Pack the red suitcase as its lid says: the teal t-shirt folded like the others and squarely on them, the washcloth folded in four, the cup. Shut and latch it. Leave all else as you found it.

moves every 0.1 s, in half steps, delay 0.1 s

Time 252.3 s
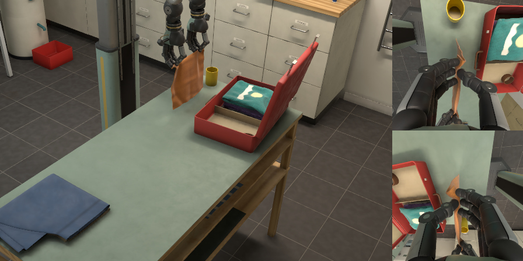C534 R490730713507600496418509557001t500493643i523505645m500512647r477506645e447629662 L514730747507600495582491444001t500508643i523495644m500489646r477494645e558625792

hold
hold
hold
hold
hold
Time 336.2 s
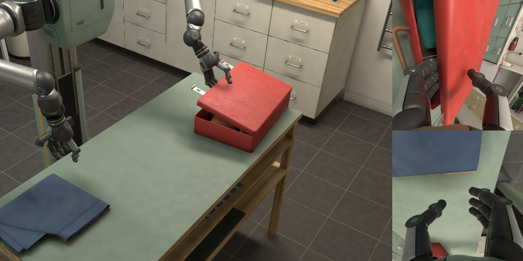C534 R401762592515599506418509557045t500468645i523530646m500531646r477531647e323663582 L542750709562571465562429465042t500529645i523470646m500470646r477471646e499668807

L492520504t500502500i500499500r500498500
L494518504
L494516504t500502500i500499500r500499500
L496514504r500500501
L496510502i500499500r500501500
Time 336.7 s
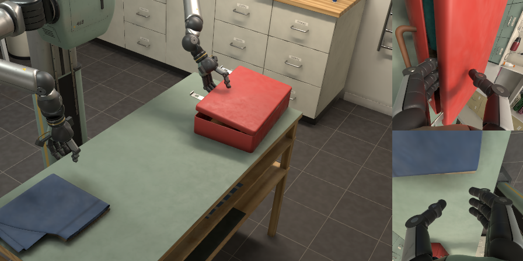C534 R401762592515599506418509557045t500468645i523530646m500531646r477531647e323663582 L541756709561571465562429465045t500532645i523469646m500469646r477468646e499671807

L496504502
hold
L498498502
Li500501500
hold
L496500502
L492500504
L490500506
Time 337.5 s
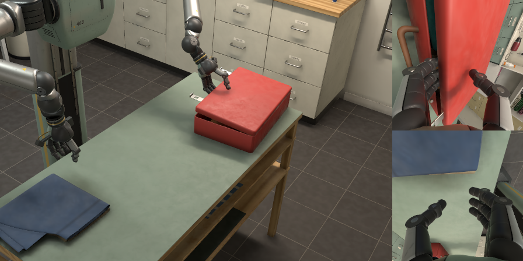C534 R401762592515599506418509557045t500468645i523530646m500531646r477531647e323663582 L540758709562571465562429465046t500532645i523469646m500469646r477469647e499671806

L490500506m500500501
L492502506
L492502506r500501500
L490502506
L490500506m500500499
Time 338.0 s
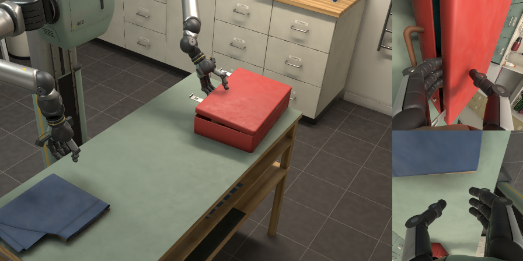C534 R401762592515599506418509557045t500468645i523530646m500531646r477531647e323663582 L539758710561571465562429465046t500532645i523469647m500469647r477469647e498672807

L492500506
L492500506
L490500506
L490500506
L490500506
